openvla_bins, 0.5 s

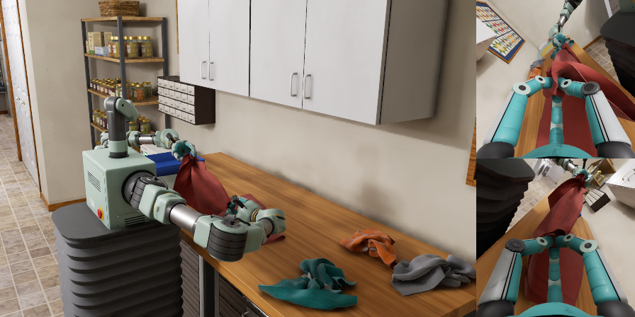R -20 181 1595, -54 -7 84, 81 -32 49, 3, tips 0 -12 143, 7 2 143, -8 2 144. L -190 3 1875, 54 39 -75, -84 30 -45, 6, tips 0 8 145, 9 -6 145, -13 -4 144. Base. Camera 765, 1 -96 -28

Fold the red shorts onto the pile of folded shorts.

132 125 130 112 126 152 36 128 128 128 128 128 128 128 128 128 133 124 130 112 116 149 44 128 128 128 128 128 128 128 128 128 128 128 128
